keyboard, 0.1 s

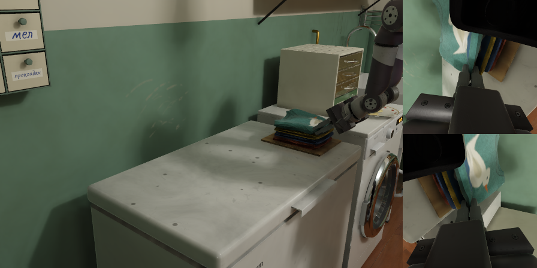R 510 446 1416, -59 60 54, -45 -80 40, 7. L 424 448 1317, -59 61 53, 44 79 -41, 7. Base. Camera 538, 0 33 94, 100 0 0

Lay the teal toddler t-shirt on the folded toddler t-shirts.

R> f1 s1 L> x1
